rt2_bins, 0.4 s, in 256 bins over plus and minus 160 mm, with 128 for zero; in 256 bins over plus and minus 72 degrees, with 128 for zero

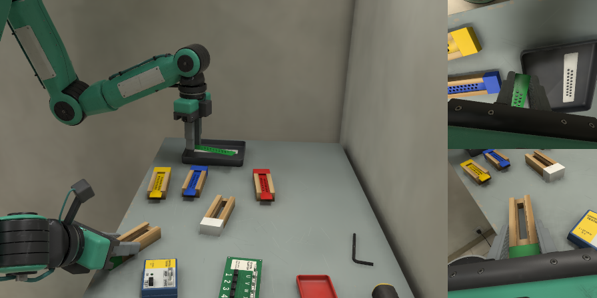R 452 -186 840, 45 76 -46, 86 -51 0, 39. L 529 217 883, 1 0 -100, 36 93 1, 24. Camera 667 -887 1304, -5 93 -37, 100 6 2

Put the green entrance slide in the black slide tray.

0 128 128 128 128 128 128 187 124 160 128 127 128 158 255
